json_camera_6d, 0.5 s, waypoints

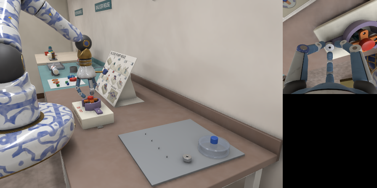R -260 5 1046, 2 95 32, -44 29 -85, 30, tips 0 -23 146, 20 11 147, -20 12 146. Base. Camera 411, -2 -95 -31
{"arm": {"position": [-0.260, 0.005, 1.046], "rotation": [0.895, 0.125, -0.427, -0.445, 0.291, -0.847], "gripper": 0.030, "thumb": [0.000, -0.023, 0.146], "index": [0.020, 0.011, 0.147], "middle": [-0.020, 0.012, 0.146]}, "base": [0.000, 0.000, 0.000]}

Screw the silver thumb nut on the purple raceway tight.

{"arm": {"position": [-0.260, -0.001, 1.045], "rotation": [0.998, 0.001, -0.060, -0.057, 0.316, -0.947], "gripper": 0.031, "thumb": [0.000, -0.023, 0.146], "index": [0.020, 0.011, 0.147], "middle": [-0.020, 0.011, 0.147]}, "base": [0.000, 0.000, 0.000]}
